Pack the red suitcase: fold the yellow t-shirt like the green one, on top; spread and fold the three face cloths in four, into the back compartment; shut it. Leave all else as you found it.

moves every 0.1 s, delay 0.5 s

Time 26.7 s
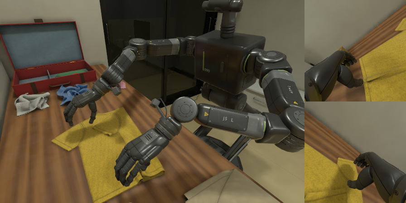C530 R429601384475595484420470448060t515509624i521584625m504584625r487585622l472587609e482551481 L486601327475596484580529552060t515491625i521416626m504416625r487415622l472413609e596572337

L503500507503501493500
L503503511506503489500e488490502
L502507512508504487500e485489503
L502511511509504485500
L501516510509503485500
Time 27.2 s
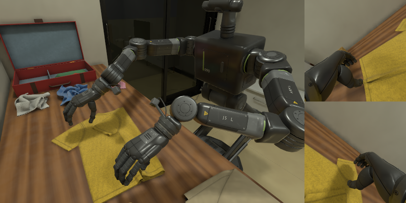C530 R429600384475595484420470448060t515509624i521584625m504584625r487585622l472587609e482551481 L486600327475596485580529552060t515491625i521416626m504416625r487415622l472413609e596572337

L500518507506502489500
L500520506504501494500
L501517503
L501512502
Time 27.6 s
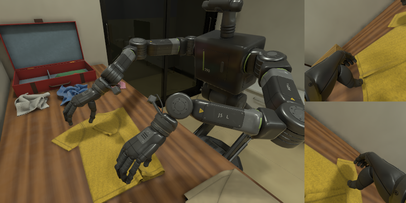C530 R429600384475595484420470448060t515509624i521584625m504584625r487585622l472587609e482551481 L487603331490599494586512550060t515491625i521416626m504416625r487415622l472413609e592569338

L501506501
hold
hold
hold
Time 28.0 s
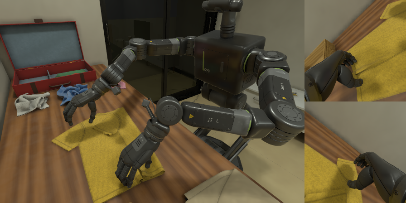C530 R429600384475595484420470448060t515509624i521584625m504584625r487585622l472587609e482551481 L488611334503600502587496548060t515491625i521416626m504416625r487415622l472413609e587569340

Lt501500500
Lt501505500i500494500m500494500r500495500l500496499
L502500502t501512500i500487500m500487500r500489500l500492497
L503500503t500516499i500483499m500483499r500488500l500490497
L504500503t500515499i500486498m500485499
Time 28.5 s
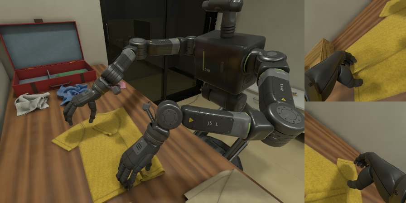C530 R429600384475595484420470448060t515509624i521584625m504584625r487585622l472587609e482551481 L488613334503600502587497548060t515491625i521416626m504416625r487415622l472413609e587571341

L504500502t500508499i501491498m500489499
L504500502t500499500
L504499503t500492502i500503501m500501501r500503500
L504499503t500482503i499512503m500508502r500504500l500503501
L504499503t501473502i499519503m500513501
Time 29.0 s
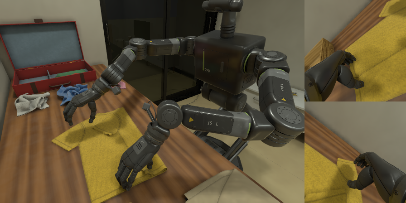C530 R429600384475595484420470448060t515509624i521584625m504584625r487585622l472587609e482551481 L488613334503600502587497548080t515501625i521405626m504406625r487406622l472406607e587571340

Lt501470500i499519502m500513501
Lr500501500
Lt500491498m500505500r500504500l500503502
Lt500491495i500514497m500516498r500509500l500508502
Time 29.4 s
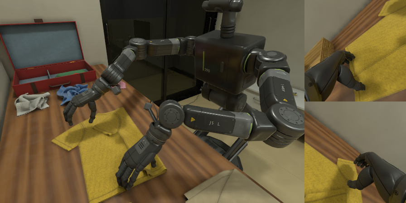C530 R429600384475595484420470448060t515509624i521584625m504584625r487585622l472587609e482551481 L489613335503600502587497549094t515505624i522397624m504396624r487403622l472403606e588571340

Lt500499497i501511497m500514499r500514500l500513502
Li501510498m500513500r500517500l500516501
Lt500504501r500516500l500515500
Lt500505501i500501500
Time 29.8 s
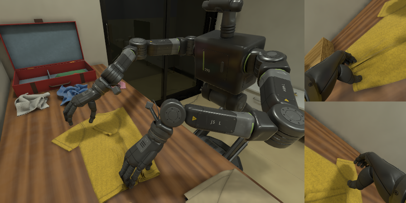C530 R429600384475595484420470448060t515509624i521584625m504584625r487585622l472587609e482551481 L490613336503600502587497548049t516477626i520416627m504410626r487407622l472406607e589571340

Lr500506500l501506500
L500497501m500501500r500503500l500503500
L500491501i500500501r500502500
L499483500t499502501
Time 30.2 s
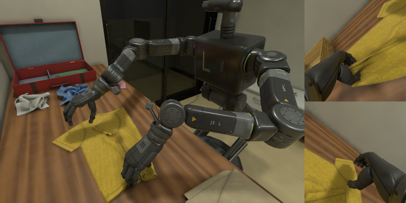C530 R429600384475595484420470448060t515509624i521584625m504584625r487585622l472587609e482551481 L490613335503600502587497548031t516471623i521427625m504424624r487418622l472416609e589571340

L497475498l500501500
L494473496499501501500r500501500
L490474493499501502500t500499500i500501500m500501500r500502500l500502500
L488478492499500502500t500502500i500498500m500499500r500494500l500494500
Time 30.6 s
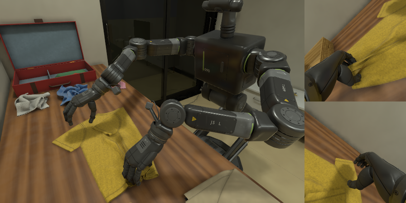C530 R429600384475595484420470448060t515509624i521584625m504584625r487585622l472587609e482551481 L490613335503600502587497548033t516476623i521429625m504427625r487431622l472429609e589571340

L489484493499500502500t500507500i500493500m500493500r500489500l501489500
L492490495t500513500i500487500m500487500r500486500l500483500
Lt500517500i500483500m500483500r500483500l501485500
Lt500518500i500482500m500482500r500480500l500485498
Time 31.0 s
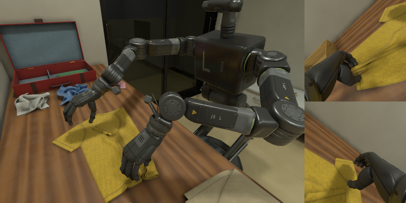C530 R429600384475595484420470448060t515509624i521584625m504584625r487585622l472587609e482551481 L489605334503600501588497548035t515478624i521429626m504428625r487433622l472431609e588568340

L501498501t500514500i500486500m500487500r500484500l501490497
Ll500492497
Lm500497500
hold
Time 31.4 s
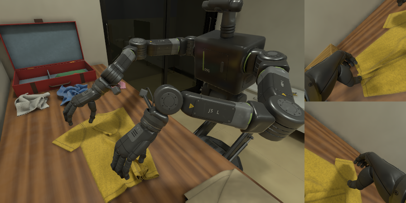C530 R428600384475595484420470448060t515509624i521584625m504584625r487585622l472587609e482551481 L485599331500600500588499548042t515481624i521425626m504424625r487426622l472423609e584565341

B503500500
B512500500
B525500500
B537500500
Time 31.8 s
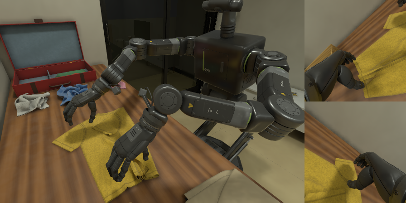C530 R429600384475595484420470448060t515509624i521584625m504584625r487585622l472587609e482551481 L484599331500600500588500548083t515502624i521403626m504404625r487404622l473406607e584565341

B545500501
B546501501
B542501500
B533500500
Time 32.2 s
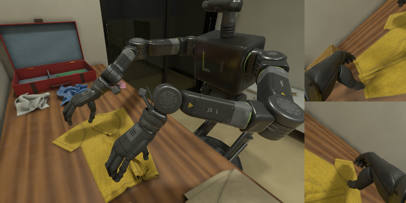C530 R428600383475595484420470448060t515509624i521584625m504584625r487585622l472587609e480551480 L483598330500600500588500548085t515503624i521403626m504403625r487403622l472402606e582565340

B520500500
hold
hold
hold
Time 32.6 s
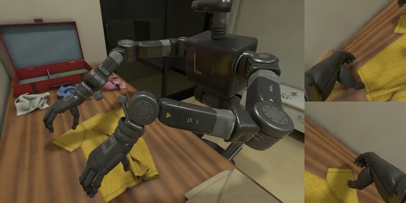C530 R413601373476596484420471448060t515509624i521584625m504584625r487585622l472587609e466551470 L468600320501600500588499548085t515503624i521403626m504403625r487403622l472402606e568565331

hold
hold
hold
hold
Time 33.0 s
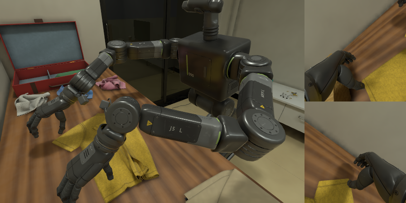C530 R405601368475596484420471448060t515509624i521584625m504584625r487585622l472587609e458550466 L460599315500600500588499548085t515503624i521403626m504403625r487403622l472402606e561565325

hold
hold
hold
hold
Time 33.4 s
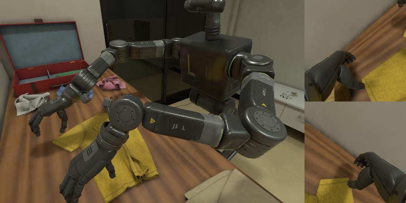C530 R406600368475595484420470448060t515509624i521584625m504584625r487585622l472587609e459551465 L461599316500600500588500548085t515503624i521403626m504403625r487403622l472402606e561565326

R510497505501498499500t500507500i500495500m500495500r500495500l500494500 L501499501t500495500i500504500m500505500r500504500l500504502
R520494509501496498500t500512500i500489500m500490500r500490500l500488500 L502500501t500490500i500509500m500511500r500509500l500509503
R531490512502493498500t500513500i500488500m500488500r500488500l500487500 L503501502500501500500t500488500i500510500m500512500r500511500l500511503
R538489513503491497500t500511500i500488500m500488500r500488500l500487500 L503502502t500489500i500510500m500512500r500511500l500510502
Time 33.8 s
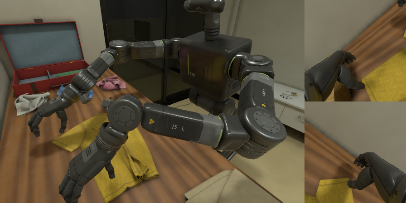C530 R406600368475595484420470448060t515509624i521584625m504584625r487585622l472587609e459551465 L461599316500600500588500548085t515503624i521403626m504403625r487403622l472402606e561565326

R543489513504490496500t500509500i500490500m500490500r500489500l501494500 L503502502t500489500i500510500m500512500r500511500l500511500
R545491512504490495500t500507499i499496500m500499500r500495500 L503502501500501500500t500490500i500510500m500512500r500512500l500512500
R546492508504490495500t500499500i500499500m500499500l500498500 L503502501t500490500i500511500m500512500r500512500l500511500
R546493506504489496500t500502500i500498500m500498500r500499500l500498500 L503502501500501500500t500491500i500512500m500512500r500513499l500511500
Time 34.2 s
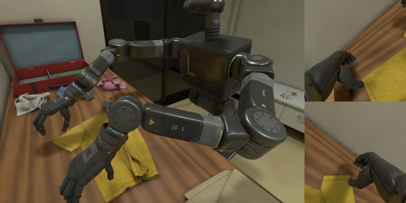C530 R410599370477596484421472445046t515517624i521577625m504578625r487579622l472578609e458550468 L461599316500600500588500548072t515497625i521409626m504410625r487409622l472409608e561565326

R547494504504489496500t501510497i500493498m500495499 L503502501t500491500i500512500m500505500r500506499l500505500
R547496502504488495500t500501500i500498500m500499500 L504502501500501500500t500495500i500507500m500504500r500505500l500505500
R546498499504487496500t500506499i500497500m500499500 L504502501t500496500i500504500l500502500
R546499497504486497500t501513496i500494498m500496499 L503502501499501500500t500498499i500503499
